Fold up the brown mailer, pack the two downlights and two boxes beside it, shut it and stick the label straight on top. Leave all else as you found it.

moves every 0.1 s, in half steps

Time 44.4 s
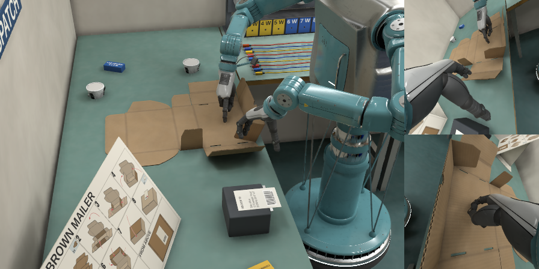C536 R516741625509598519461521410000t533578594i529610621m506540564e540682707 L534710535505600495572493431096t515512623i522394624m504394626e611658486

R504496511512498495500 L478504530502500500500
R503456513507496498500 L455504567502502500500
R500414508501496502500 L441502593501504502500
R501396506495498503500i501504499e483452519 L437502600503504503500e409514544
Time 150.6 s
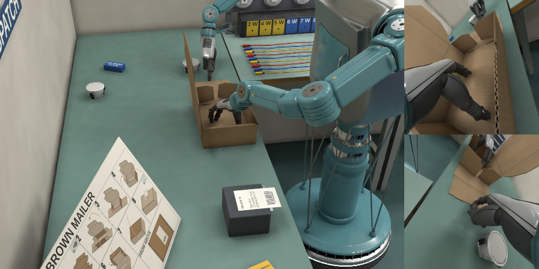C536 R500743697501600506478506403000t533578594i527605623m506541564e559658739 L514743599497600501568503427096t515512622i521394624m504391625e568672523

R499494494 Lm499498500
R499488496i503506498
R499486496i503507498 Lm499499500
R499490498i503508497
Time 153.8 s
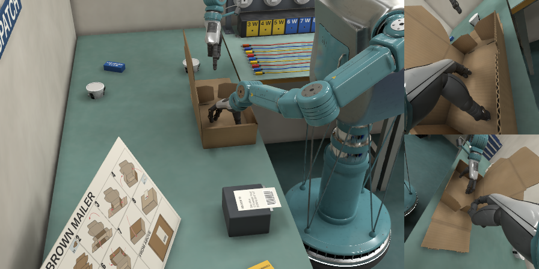C536 R505713665502600507479507403000t533578594i529609621m506541564e555652737 L514743600497600502568503427096t515513622i521394624m504393625e568672523

R504498456 Lm500508502
R500500482
hold
Lm500509502
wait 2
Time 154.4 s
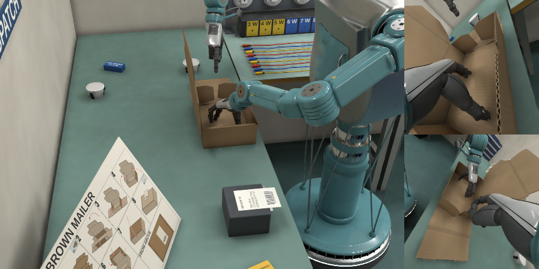C536 R506713661502600506479507402000t533578594i529609621m506541564e553652735 L514743600497600502568503427096t515513622i521394624m504393625e568672523

hold
R496504501
hold
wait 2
R492508541 Lm501510502
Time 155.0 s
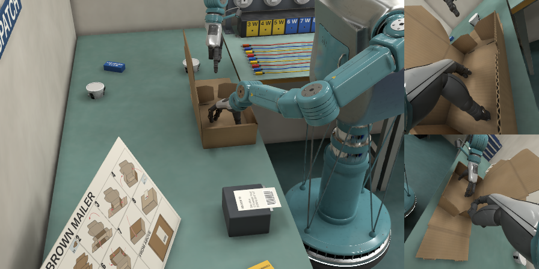C536 R505713661502600506479507402000t533578594i529609621m506541564e553653735 L514743600497600502568503427096t515513622i521394624m504393625e568672523

R486512585
R482516611 Lt499495501
R481516615
R481522615
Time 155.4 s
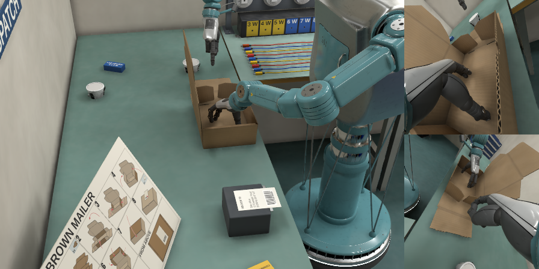C536 R503715682502600506479506402000t533578594i529609621m506541564e561651741 L514743600497600502568503427096t515513622i521394624m504393625e568672523

R482534609
R484562585 Lm500510502
R489588555
R493600527
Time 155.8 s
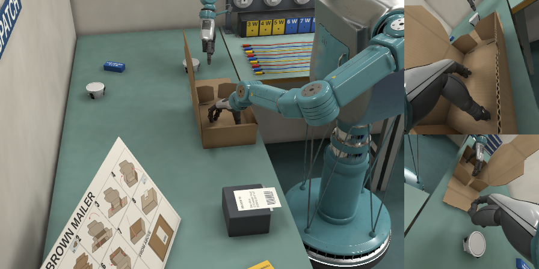C536 R500728700502600506479506402000t533578594i529609621m506541564e563652742 L514743600497600502568503427096t515513622i521394624m504393625e568672523

R496596509e476526482
R498574500
R498546500
R500524500
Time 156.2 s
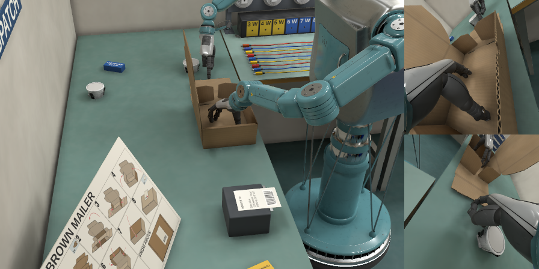C536 R500743702502600506479507402000t533578594i529609621m506541564e559657739 L514743600497600502568503427096t515513622i521394624m504393625e568672523

hold
hold
R499504487
R500504475i500500501
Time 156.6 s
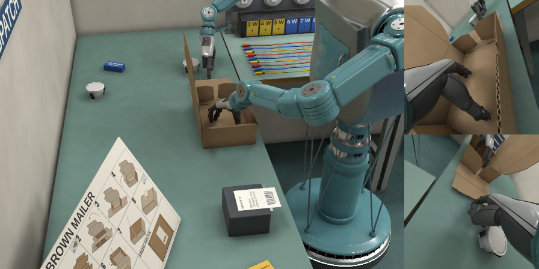C536 R500744701502600506479506402000t533578594i529609621m506541564e559658738 L514743600497600502568503427096t515513622i521394624m504393625e568672524

R501504471i500500501 Lm501511503
R502502476
R501500486i500501499
R500498490i501504498
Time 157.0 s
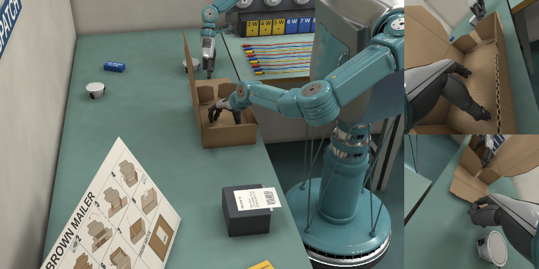C536 R500743697501600506479506403000t533578594i527604624m506541564e559658738 L514743600497600502568503427096t515513622i521394624m504393625e568672523

R500492492i502507497
R500484492i502506498
R500474490i503507498
R501468488
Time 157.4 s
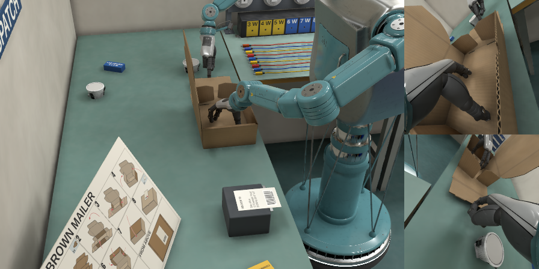C536 R500740696501600507478507403000t533578594i527604623m506541564e559656739 L514743600497600502568503427096t515513622i521394624m504394626e568672523

R502460484i503508497 Lm501510502
R503454480i503508497
R502450476i504508497
R503452472i504509496
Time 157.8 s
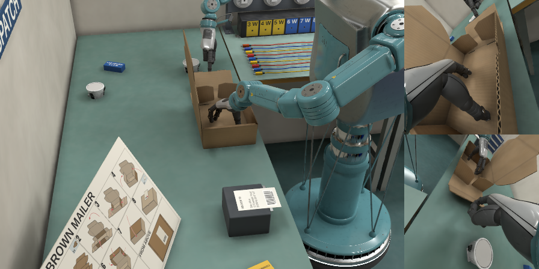C536 R501731693501600507478507403000t533578594i528608622m506541564e561653741 L514743600497600502568503427096t515513622i521394624m504394625e568672523

R504452466i503508496 Lt500495501
R505452462i502507496
R504454458
R505458454
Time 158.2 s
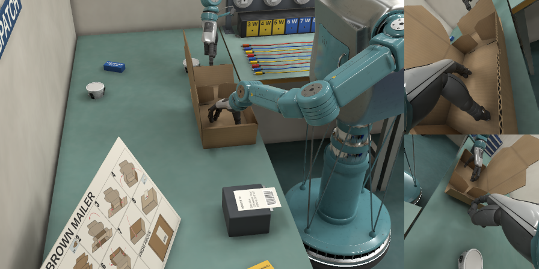C536 R502721686502600507479507403000t533578594i530613619m506541564e562651741 L514743600497600502568503427096t515513622i521394624m504394625e568672523

R505466446i501505498 Lm500510502
R507474438i501504499
R508480432i500504499
R508484432i499496502e473500483
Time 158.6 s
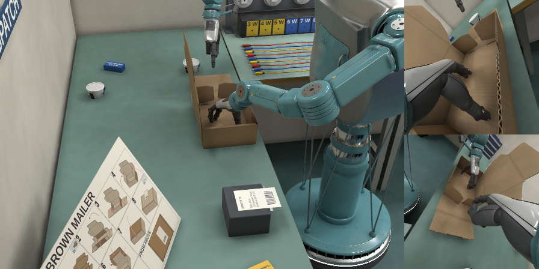C536 R504715673502600507479507403000t533578594i531617618m506541564e558651739 L514743600497600502568503427096t515512622i521394624m504394625e568672523

R508490432i498493503e470500480
R507496436e468502478
R503500460i499497501
R499500485500500500500
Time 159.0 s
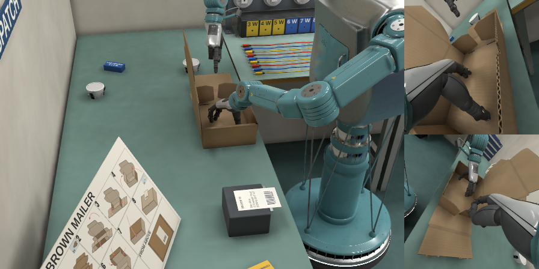C536 R505713661502600507479507403000t533578594i529611621m506541564e552652735 L514743600497600502568503427096t515512622i521394624m504394625e568672523

hold
hold
R490508543 Lm501510501
R483512587
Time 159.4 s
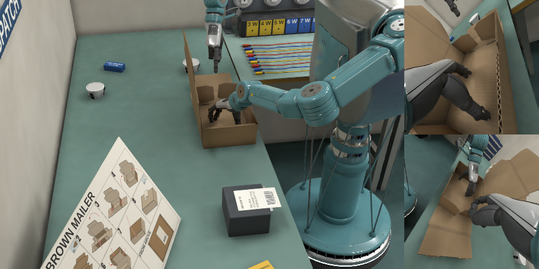C536 R505713664502600507479507402000t533578594i529610621m506541564e554651736 L514743600497600502568503427096t515512622i521394624m504393625e568672523

R482516611
R481516615 Lt499495501m500510502
R481522615
R482532609
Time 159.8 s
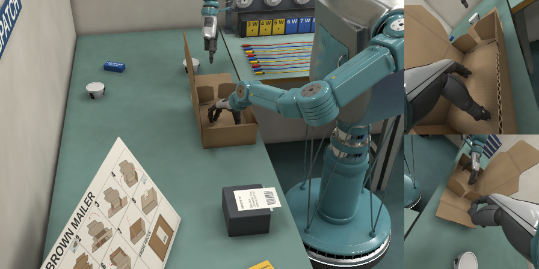C536 R501717688502600506479507402000t533578594i529610621m506541564e563650742 L514743600498600501568503427096t515512622i521394624m504393624e567672523

R486562585
R488588557 Lm501511503
R493600527 Lt500495501
R496596507
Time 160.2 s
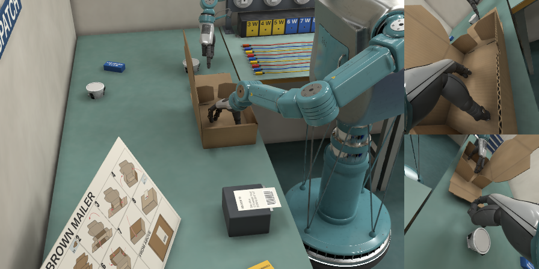C536 R500733702502600506479507402000t533578594i529610621m506541564e562654741 L514743600497600501568503427096t515512622i521394624m504393625e567672523

R498574500
R498546500
R498522500
hold
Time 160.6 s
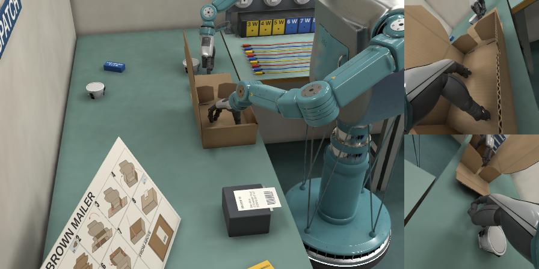C536 R500744702502600507479507402000t533578594i529610621m506541564e559658739 L514743600497600502568503427096t515512622i521394624m504393625e568672523

Lm500511503
hold
hold
R499504485e495494497
R502504474
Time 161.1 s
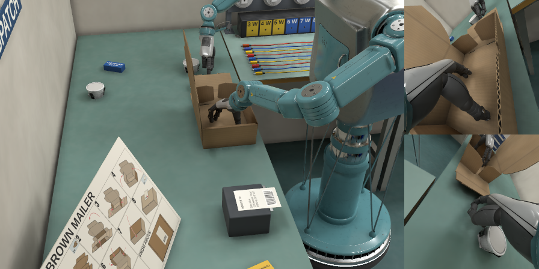C536 R500744701501600506479506402000t533578594i529610621m506541564e559658738 L514743600497600502568503427096t515512622i521394624m504393626e568672523

R503504470
R502504476i500500501
R500500484
R500496492
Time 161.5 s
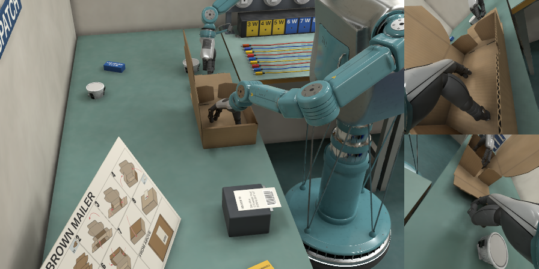C536 R500744696502600506479506402000t533578594i529609622m506541564e558658738 L514743600497600502568503427096t515512622i521394624m504393626e568672523

R499490498i500501499 Lm501511502
R499484498
R499476496
R499468494
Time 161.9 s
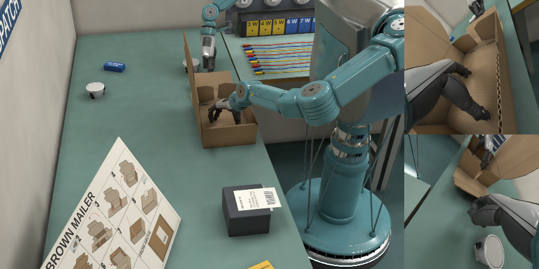C536 R500740695502600507479507403000t533578594i529610621m506541564e559656739 L514743600497600502568503427096t515512622i521394624m504394625e568672523

R498460489
R499456485
R500454482
R502454476
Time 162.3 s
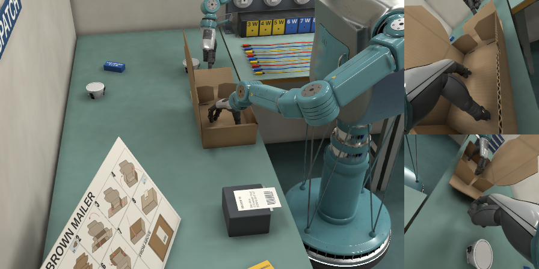C536 R501731692502600507479507403000t533578594i529610621m506541564e561653740 L514743600497600502568503427096t515512622i521394624m504394625e568672523

R501454469
R502454466
R503458462
R504462458 Lm500510501
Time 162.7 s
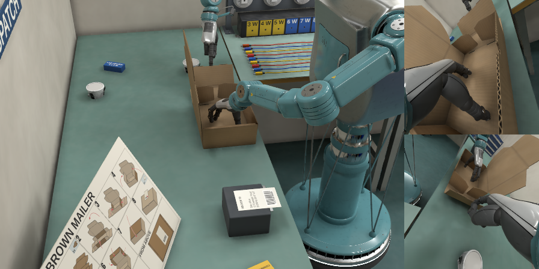C536 R502721686502600507479507403000t533578594i528609622m506541564e561651741 L514743600497600502568503427096t515512622i521394624m504394625e568672523

R504468448i501501500
R506474440
R508480434i501503499
R508484432i500501499e473498483
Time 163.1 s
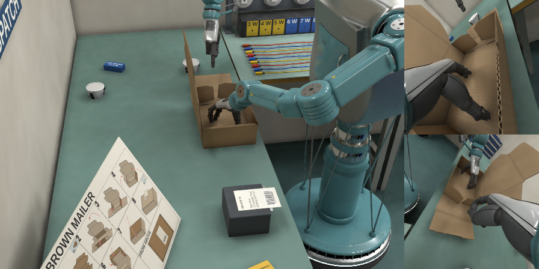C536 R503715673502600507479507403000t533578594i529610622m506541564e558651739 L514743600498600501568503427096t515512622i521394624m504394625e567672524

R508490432 Lm501511503
R507496436
R505500460
R499500485
